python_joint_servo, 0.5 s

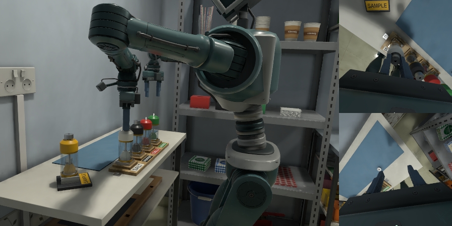R joints 98 64 -95 93 -86 92 -121, 474 -366 207, 0 0 -100, -49 -87 0, 65. L joints 105 42 -111 121 -86 75 -77, 376 149 155, 0 0 -100, 45 -89 0, 23. Torso joints 461. Base. Camera -21 978 369, 28 -94 -18, -96 -29 5
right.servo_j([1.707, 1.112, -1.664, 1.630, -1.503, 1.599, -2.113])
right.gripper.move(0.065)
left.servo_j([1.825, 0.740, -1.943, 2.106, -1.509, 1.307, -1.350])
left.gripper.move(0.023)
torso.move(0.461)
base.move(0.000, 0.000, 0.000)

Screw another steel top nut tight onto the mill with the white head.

left.servo_j([1.808, 0.745, -1.928, 2.108, -1.521, 1.315, -2.453])
left.gripper.move(0.000)
